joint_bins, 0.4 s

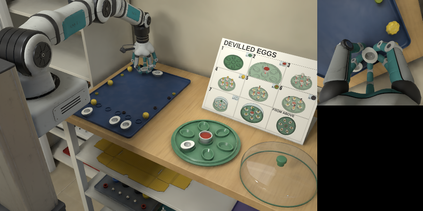R joints -12 84 38 0 58 16, 764 152 30, 0 0 -100, 100 -6 0, 42, tips 0 -30 147, 25 -8 146, 16 21 147, -18 25 147, -24 -8 147. Torso joints 863. Base. Camera -402 -757 867, 66 47 -58, 56 -83 -4

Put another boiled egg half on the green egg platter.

142 83 200 127 102 100 44 128 128 128 128 128 128 128 128 128 128 128 128 128 128 128 128 128 128 128
